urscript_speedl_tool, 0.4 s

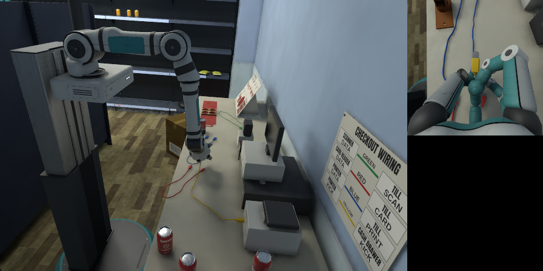R 32 708 1120, 17 71 69, 44 57 -69, 16, tips 0 17 120, 19 -10 106, 6 6 134, 14 -18 87, -7 -4 133. Base. Camera 760, 2 46 89, 100 -5 0

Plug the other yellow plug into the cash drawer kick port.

speedl(in_tool([0.010, 0.014, -0.015, -0.04, 0.09, 0.10]), a=5)
rq_move(233)
set_thumb([0.000, 0.000, 0.000])
set_index([0.000, 0.000, 0.000])
set_middle([0.000, 0.000, 0.000])
set_ring([0.000, 0.000, 0.000])
set_little([0.000, 0.000, 0.000])
set_base([0.000, 0.000, 0.000])
